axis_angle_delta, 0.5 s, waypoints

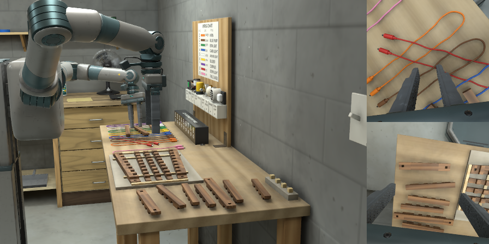R 428 -422 264, 0 0 -100, 0 100 0, 128. L 467 493 82, 3 -30 -95, -87 46 -17, 34. Base. Camera 237 -1828 550, 20 96 -19, 98 -21 -1

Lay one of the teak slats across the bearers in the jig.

right position: 0.0 0.1 0.0
left position: -2.9 18.2 -2.1; rotation: -0.41 0.45 0.79 28.7
base: 0.0 0.0 0.0
